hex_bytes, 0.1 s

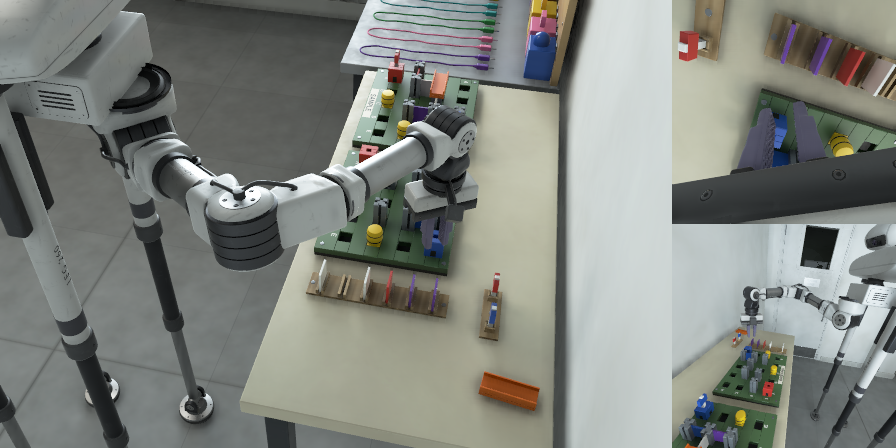R 170 878 897, 0 100 0, -95 0 -32, 20. Base. Camera 1807, 0 69 73, 100 0 0

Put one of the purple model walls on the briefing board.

8C28158367FE7FC98BD1C800800800
